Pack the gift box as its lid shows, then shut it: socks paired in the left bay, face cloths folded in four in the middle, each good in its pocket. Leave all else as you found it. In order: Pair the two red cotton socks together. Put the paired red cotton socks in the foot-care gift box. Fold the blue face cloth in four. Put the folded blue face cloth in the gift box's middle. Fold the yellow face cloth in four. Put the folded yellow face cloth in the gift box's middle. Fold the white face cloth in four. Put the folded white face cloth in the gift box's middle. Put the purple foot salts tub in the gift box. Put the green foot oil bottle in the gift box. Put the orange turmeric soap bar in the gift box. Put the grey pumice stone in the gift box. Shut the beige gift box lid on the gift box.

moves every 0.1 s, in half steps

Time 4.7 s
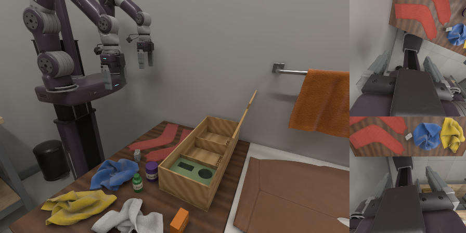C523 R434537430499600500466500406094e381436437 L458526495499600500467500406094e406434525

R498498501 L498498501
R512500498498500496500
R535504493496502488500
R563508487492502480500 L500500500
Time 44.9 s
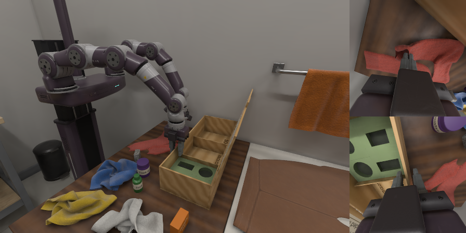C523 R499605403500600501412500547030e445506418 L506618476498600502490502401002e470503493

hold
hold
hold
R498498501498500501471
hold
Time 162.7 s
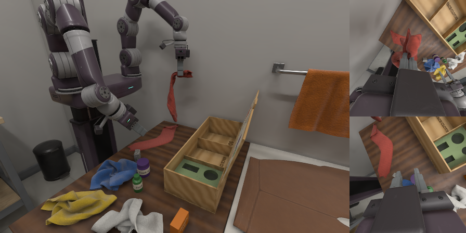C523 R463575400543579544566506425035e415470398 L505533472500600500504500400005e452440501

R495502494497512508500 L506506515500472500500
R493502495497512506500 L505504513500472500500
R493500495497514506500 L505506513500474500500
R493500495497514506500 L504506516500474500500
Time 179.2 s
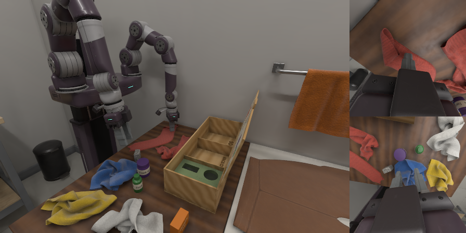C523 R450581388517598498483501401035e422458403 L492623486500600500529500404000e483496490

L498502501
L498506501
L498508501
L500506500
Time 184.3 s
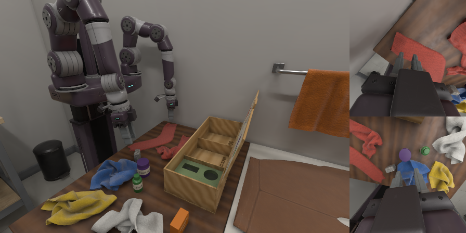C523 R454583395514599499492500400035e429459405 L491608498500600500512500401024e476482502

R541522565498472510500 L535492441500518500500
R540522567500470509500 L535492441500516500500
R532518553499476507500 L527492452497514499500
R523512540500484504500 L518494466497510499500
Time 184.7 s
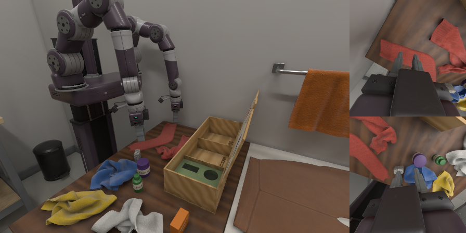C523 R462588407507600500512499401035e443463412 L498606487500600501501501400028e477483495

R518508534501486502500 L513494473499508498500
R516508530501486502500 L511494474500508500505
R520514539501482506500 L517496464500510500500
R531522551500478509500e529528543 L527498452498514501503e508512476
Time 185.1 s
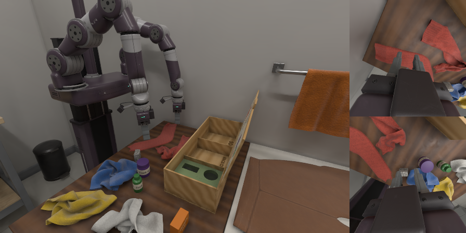C523 R465590414505600501523499403035e449465417 L501606480500600501494501400033e478483491

R540532558498474510500e527540551 L530504446498516501500
R537542557497476511500 L527510448500516500500
R539546552495476507500 L526512450499514498500
R531556551498478501500 L521522455499512498500
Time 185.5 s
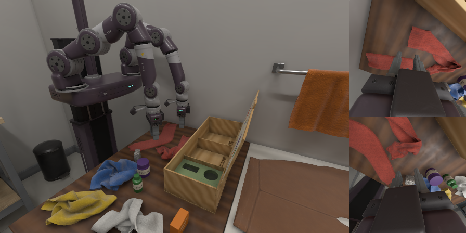C523 R473599426499600500539500408035e456474427 L508608470500600500483500401034e479488485

R526560545501482497500 L520528456500512500500
R525562543501482497500 L520530456500512500500
R521554536502484499500 L515526465497510499500
R515540528502488499500 L511518474497508499500
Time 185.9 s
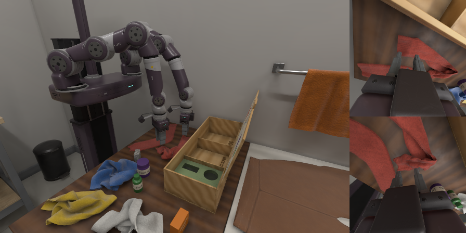C523 R479612435499600500551500414035e461487434 L512614461499600500475500403034e482496480

R507520517 L505508484
R501508506 L501502493499502498500
R500500500
hold
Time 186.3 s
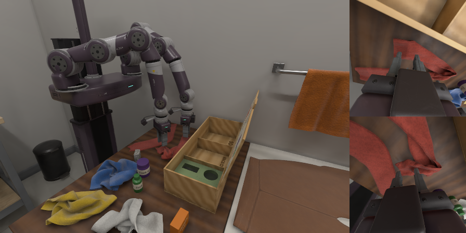C523 R480615437500600500553500415035e462490436 L513616459500600500473500404034e483498479

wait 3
L497498499
hold
hold
R497500499
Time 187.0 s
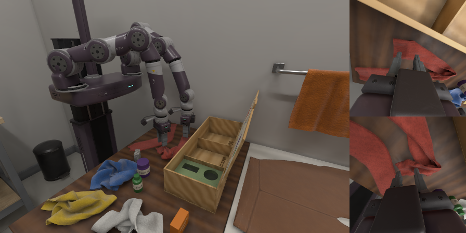C523 R480614437500600500553500415035e462490436 L513616459500600500473500404034e483498479

R497508499 L497506499
R499518498 L497516499
R500528496 L499528498
R499534494 L499532498
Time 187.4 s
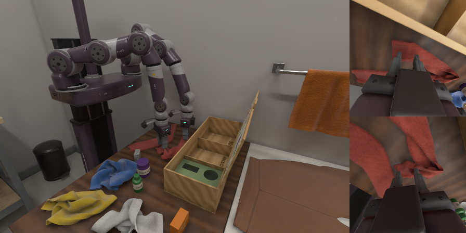C523 R480619436500600500553501415035e463494435 L513620459500600500473500404034e483501478

R497528495 L499528498
R498520496 L499518498
R497510499 L498508501
hold
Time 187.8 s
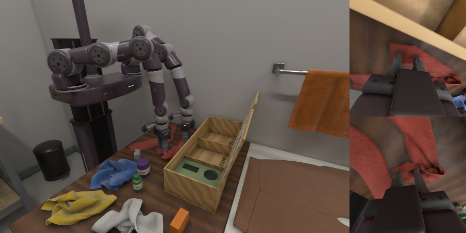C523 R480623436500600500553501415035e463498435 L513624458500600500473500404034e484505477

hold
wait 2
R498500501 L499500498
R498502501 L497502499
R497504499 L497504499
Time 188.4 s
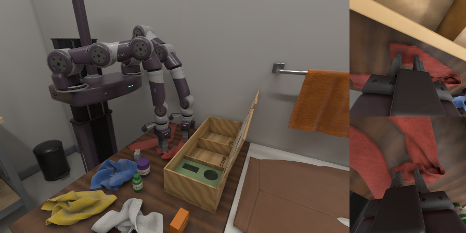C523 R480623436500600500553500415035e464499435 L513624458500600500473500404034e484506477

R497504499 L498504501
R497504499 L498502501
L498502501
R498502501 L497504499
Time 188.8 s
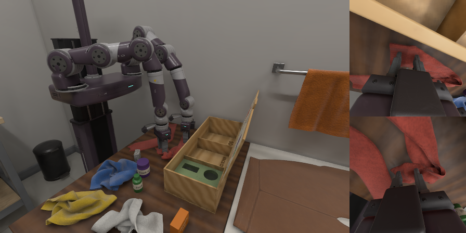C523 R480624436500600500553500415035e464499435 L513625459500600500473500404034e484507477

R498504501 L497504499
L497504499
hold
hold
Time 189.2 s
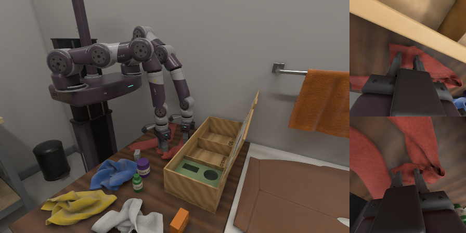C523 R480625436500600500553500415035e464500435 L513626458500600499473500404034e485507477

R497502499500500500493 L498502501500500500494
R499502498 L497502499
R500502496500498500496 L496502497503500501490
R500502496 L495502496
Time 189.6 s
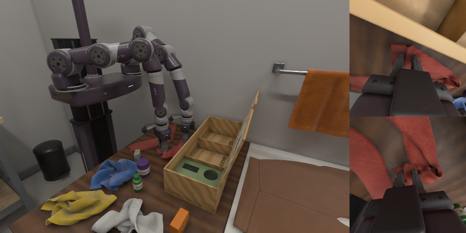C523 R481625435501600500553500415024e464500434 L513626458500600500473500404024e484507477

R500502496501500502495 L495504496500500500495
R502504495 L495504496
R500502496500500500496 L495502496500500500495
R502502495 L495502494
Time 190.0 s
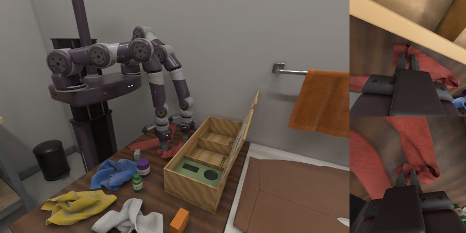C523 R481625434500600500553500415016e464500434 L513626457501600499473499404014e484507477

R502504495500500500495 L495502494501500502496
R502502495 L496502493
R500502496501500502497 L497504495502500499495
R502502495 L495504496502500499495
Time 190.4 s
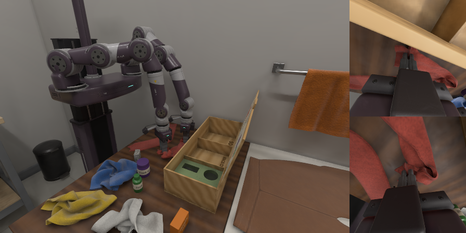C523 R482625434500600500554500416006e464500433 L513626456500600500473500404005e484508476

R501502493500500500495 L495502494
hold
hold
R499504498
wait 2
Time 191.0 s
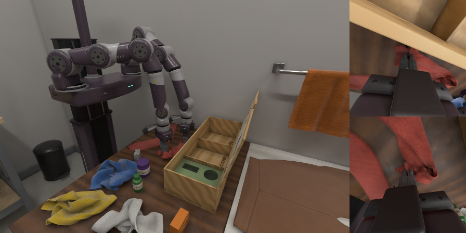C523 R482625433500600500554500416004e464500432 L512626455501600500473500404005e484508475

L499498498
hold
hold
L498500501
hold
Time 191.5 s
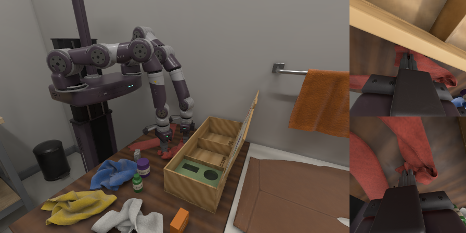C523 R482625433500600500554500416004e464500432 L513625455500600500473500404005e484508475

L498500501500500500496
L497500499500500500497
hold
hold
L498500501
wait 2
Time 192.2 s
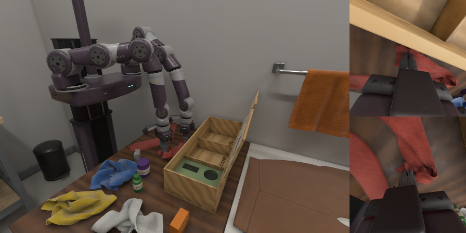C523 R482625433500600500554500416004e464500432 L512626455500600500473500404004e484508475

R497492499 L496492502
R496478497500498500500 L496482505
R498464496 L497470506500502500500
R497452499500496500500 L497460506
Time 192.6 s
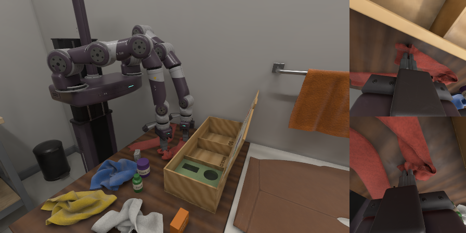C523 R482620432500600500554500416004e463496432 L512621456500600500473500404004e483504476

R497448499 L495456507
R497450499498494501500 L496456509
R495450498 L497458511
R493452499500494500500 L496460514
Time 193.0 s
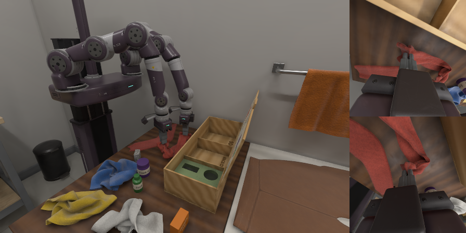C523 R482610432500600500557499418004e461487432 L512614458500600500473500404004e482496478

R490460498501488502500 L497464515
R489468497501478502500 L498468517
R490474498500474500500 L497472520
R490478498500470500500 L495474521500498500500
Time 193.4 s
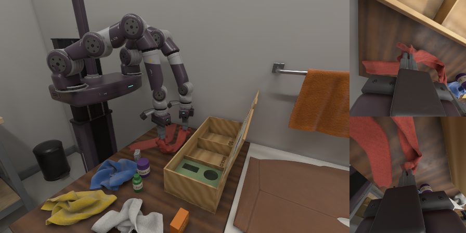C523 R480603432500600500569500428004e458480432 L511606462500600500473500404004e481490481

R488482499500468500500 L496474522
R487482498500468500500 L497476524
R487482498500470500500 L497478524
R487482498500470500500 L497478524503498501500
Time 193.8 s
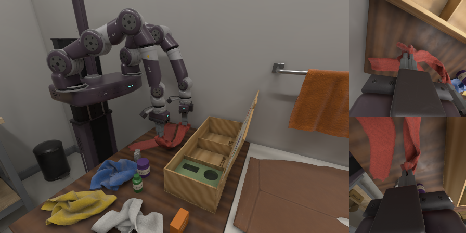C523 R478599431500600500584500446004e456476431 L511602467500600500473500404004e480485485

R486480498500470500500 L497478524
R486480498500468500500 L498478526500498500500
R484482499500468500500 L494478528
R484484499498470501500 L493478526500498500500
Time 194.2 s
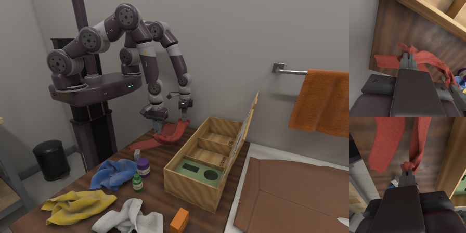C523 R475595431500600500594500466004e454472431 L511597472500600499475499403004e478480488

R485484501498470501500 L495480525
R483488502500468500500 L493484526
R483490502500468500500 L492488524
R483492502500470500500 L492490520502498499500
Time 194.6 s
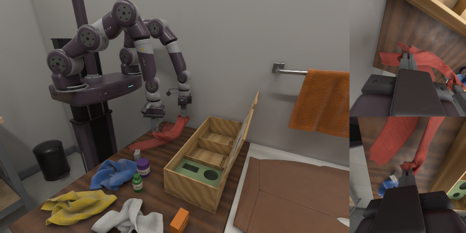C523 R472593432500600500599500488004e453469432 L510594477500600500475500403004e477477492

R483494502500470500500 L491492518
R481496503500470500500 L490494516500498500500
R481498503500470500500 L489494517500498500500
R482498505500468500500 L488494520
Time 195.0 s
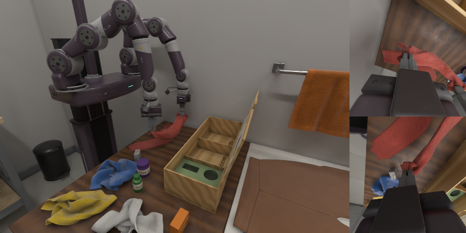C523 R469593432500600500599500510004e452468432 L508593481500600500477500403004e476475494

R480498506500468500500 L490496519500498500500
R480498506500468500500 L490496519
R480498504500470500500 L488496520503498501500
R480498504500472500500 L488496520
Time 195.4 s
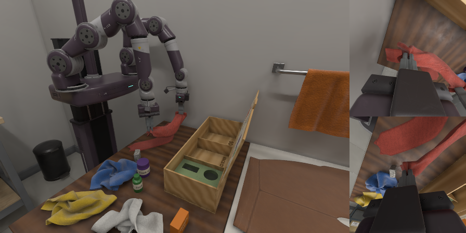C523 R465592433500600500595501532004e451467433 L506593485500600500478500402004e475474496

R484500504500476500500 L490498515500498500500
R488500504500484500500 L494498510
R494498501500492500500
hold
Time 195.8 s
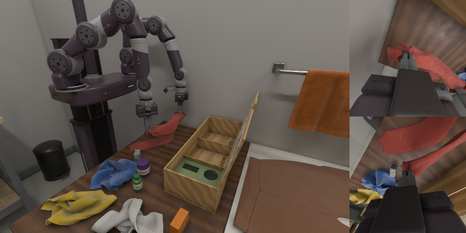C523 R463592434499600500591501542004e451467434 L505593487500600500479500402004e475473498

L497498499
R497500499
hold
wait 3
R500506500499498503500 L500506500504500498500
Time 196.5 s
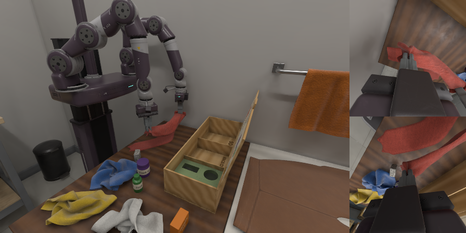C523 R463593434499600500591501542004e451467434 L505593487500600500479500402004e475473498

R500516500497498508500 L504514498510500497500
R502524499495500512500 L505524497514500497500
R504530498492500515500 L507530496518498495500
R504532498490500516500 L506534499520498494500
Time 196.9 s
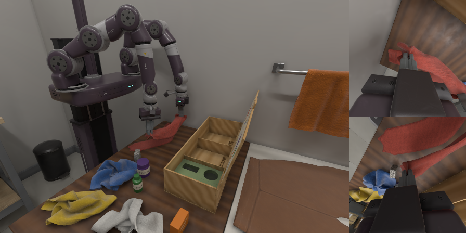C523 R464598434490599495590511542004e454472435 L507599487502599511480511403004e476478494

R500532500490498516500 L503532501520500494500
R494530505493498513500 L494528505513500495500
R485526510497500508500 L483526511509500495500
R476522515 L476522515
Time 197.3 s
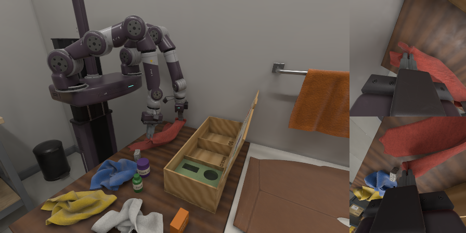C523 R463605435482598492589520542004e458480438 L505605488505598520480521404004e476485490

R471516518500500500500 L472516515502500499500
R469516518 L470514516
R471516518 L471516518
R472518515 L473518517
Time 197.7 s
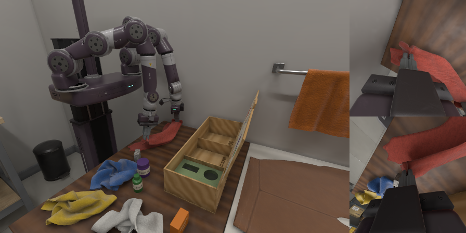C523 R457608439482598491588520542004e458483442 L500609492505598520481521404004e474487491

R473518514 L474518516
R473520514 L476520515e504512500
R474522516 L476522515e512512496
R476524515 L475524513
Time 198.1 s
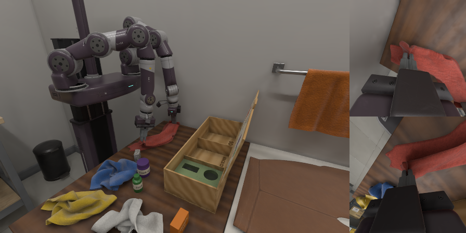C523 R453613442482598491589520542004e459487446 L495614495505598521480521404004e475490491

R475524513 L475524513
R475524513e502514508 L476524515e501520502
R475524513e504526516 L478524514
R479528511e508528519 L481526510
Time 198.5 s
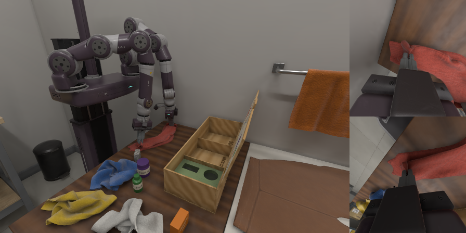C523 R448618445481598491588520542004e459492449 L491619498505598520480521404004e474494492

R482528509e506518508 L484526508500500500500e503524501
R488524507 L486524507
R491516505 L490516503
R494506501 L494506501
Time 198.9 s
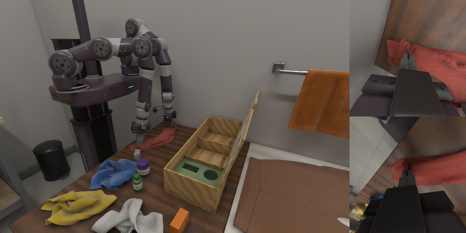C523 R446623446482598491588520542004e459497452 L489624499504598520480521404004e474499492

hold
hold
hold
hold
R497500499501500497500 L497498499496500502500
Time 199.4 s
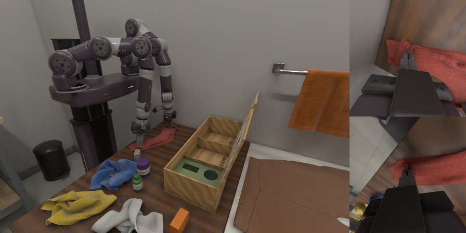C523 R446623446482598491589520542004e459498452 L488624499504598520480521404004e474499492

R497500499503500492500 L496500500492500502500
R500500500507500487500 L494500501486500503500
R496500500508500485500 L492500502483500502500
R492500497508500485500 L492500502481500503500
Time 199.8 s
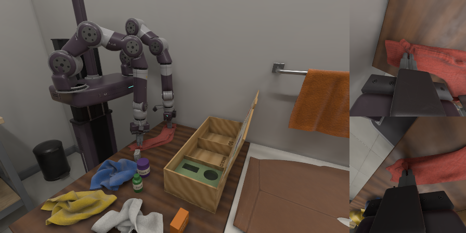C523 R447623446491600496590510542004e451497449 L488624499502599510480510403004e475498496

R491500496508500485500 L492500502484500504500
R492502497507500487500 L494500501486500503500
R492502497504500491500 L496498500490500503500
hold
